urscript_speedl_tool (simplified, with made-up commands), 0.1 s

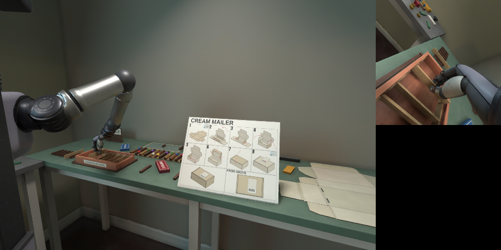R -489 361 1016, -9 99 5, -92 -10 38, 0, tips 12 33 104, 20 45 105, 5 46 105, -9 36 47. Base. Camera 411, 0 20 98, 100 -1 0

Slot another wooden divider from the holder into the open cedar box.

speedl(in_tool([0.000, 0.000, 0.000, 0.00, 0.00, 0.00]), a=5)
rq_move(255)
set_thumb([0.000, 0.000, 0.000])
set_index([0.000, 0.000, 0.000])
set_middle([0.000, 0.000, 0.000])
set_ring([0.000, 0.000, 0.000])
set_base([0.000, 0.000, 0.00])
